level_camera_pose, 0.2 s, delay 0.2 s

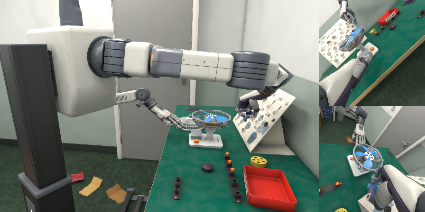R 369 319 871, -4 100 -2, -47 0 88, 1, tips 18 34 107, 20 56 108, 6 45 63, -10 42 57, -22 41 51. L 22 449 1052, 8 100 -3, -94 9 33, 29, tips 56 -104 74, 26 -141 100, 4 -153 102, -18 -145 97, -40 -122 85. Base. Camera 1356, 0 29 96, 100 1 0
R592580468496600498453500588001t500500500i500500500m500500500r500500500l500500500 L505612513508600497406509533029t500500500i500500500m500500500r500500500l500500500 B500500500

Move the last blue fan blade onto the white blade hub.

R576575489492600496455500589000t501507496i500493496m500501499r499501499l501500500 Li500497496l500499500
